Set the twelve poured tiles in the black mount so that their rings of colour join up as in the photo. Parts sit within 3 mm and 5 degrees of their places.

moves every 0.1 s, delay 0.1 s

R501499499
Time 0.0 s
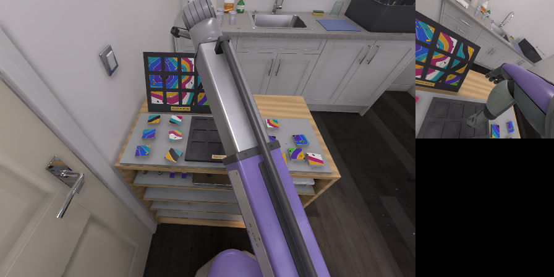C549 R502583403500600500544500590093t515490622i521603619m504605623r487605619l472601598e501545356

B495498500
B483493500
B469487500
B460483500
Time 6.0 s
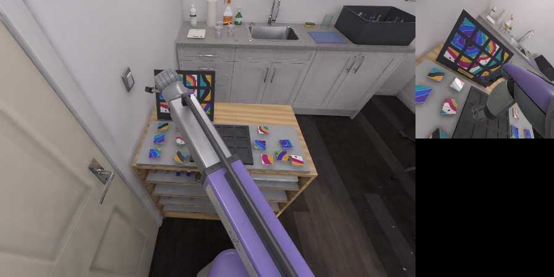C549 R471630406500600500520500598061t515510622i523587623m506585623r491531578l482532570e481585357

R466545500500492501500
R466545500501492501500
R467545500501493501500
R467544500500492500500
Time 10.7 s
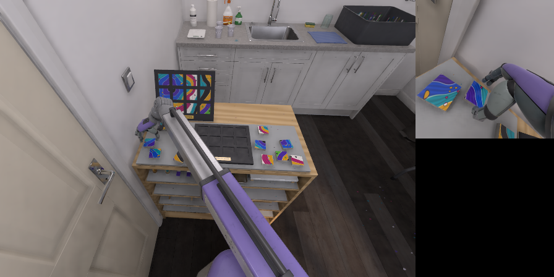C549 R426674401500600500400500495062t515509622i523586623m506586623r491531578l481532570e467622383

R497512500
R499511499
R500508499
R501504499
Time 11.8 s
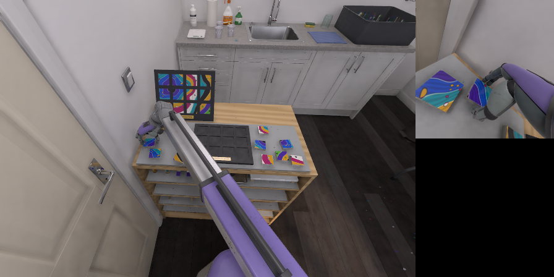C549 R425679401500600500400500495062t515509622i523586623m506586623r491531578l481532570e466627384

Rt500503500i500498500m500496500
Rt500505500i500496500m500495500
Rm500495500
Ri500497500m500495500
Ri500497500m500495500
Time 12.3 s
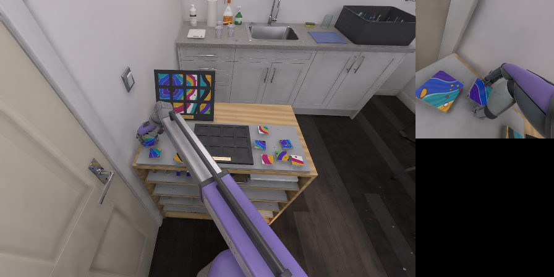C549 R425679401500600500400500495053t515513622i523582623m506581623r491531578l481532570e466627384

Rt500497500i500497500m500500499
Ri500497500m500501500
Ri500497500
Ri500497500
Ri500497500
Rt500502500i500501500m500499500
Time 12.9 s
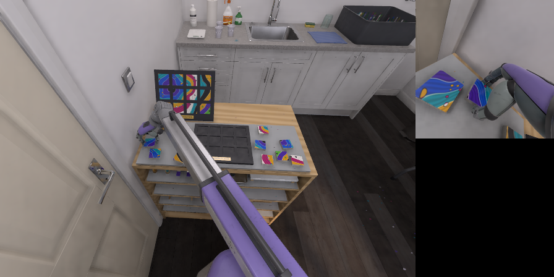C549 R425679401500600500400500495055t515510622i523578623m506582623r491531578l481532570e466627384

Rt500509499i500498500m500496499r500500498l501500499
Rt500514498i500495500m500493499r501499496l502499496
Rt501516497i500492499m500492498
R501496499t501514498i499491499r500499496l502500496
R501491499t501514498i499490499m499492498r500499496l502500496
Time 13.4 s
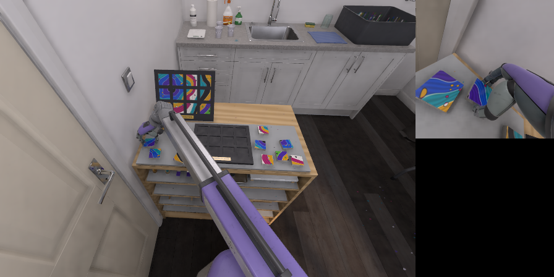C549 R425679401500600500400500495050t515514622i524579623m507580623r492531575l483531567e466627384

R501485499r500499496
R501482499r500499496l501499496
R504483501m500493499r500499496l500499496
R511488503
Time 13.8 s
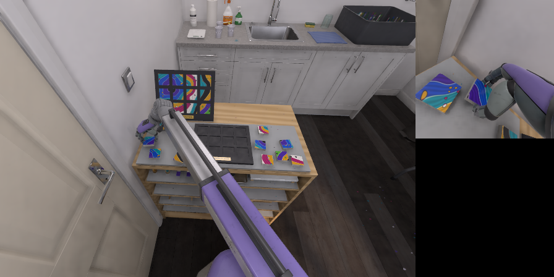C549 R425675401500600501400500495050t515513622i523578623m506579622r492529572l484531563e466623383

R526492508500501500500t501515497r500499496l500500497
R544496513500502501500r500499496
R558498518500503501500
R565499520500503500500r500500497l500501499
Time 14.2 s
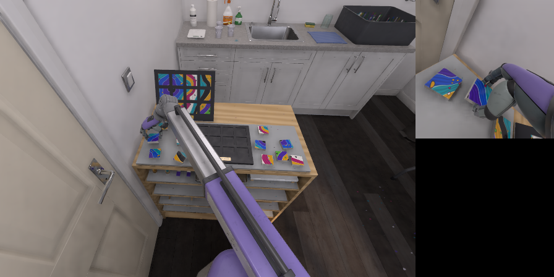C549 R434672404500600501400500496050t515514622i524578623m506579623r492528567l483530558e474621385

R566499521500503499500
R566499521500503499500
R566499521500503500500r500501497
R565499521500503500500
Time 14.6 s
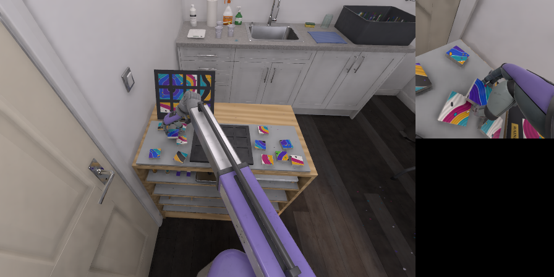C549 R459672412500600501400500501050t515514622i524579623m506579623r492528565l483531557e496621391

R562499520500503499500
R558500518500503499500
R549501515
R538502511500502500500
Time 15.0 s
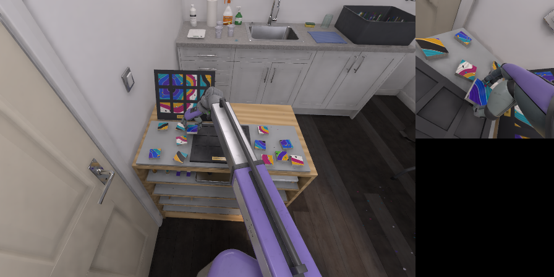C549 R484672420500600501400499505050t515514622i524579623m506579623r492529564l483531556e517621397

R525503507
R513503503500501499500
R506503501
R502502500
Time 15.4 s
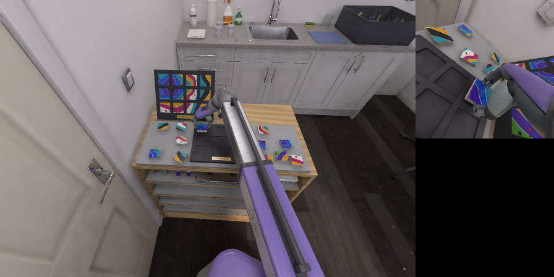C549 R495674423499600500400499507050t515514622i524579623m506579623r492529564l483531556e527623400

R501501499
hold
hold
hold
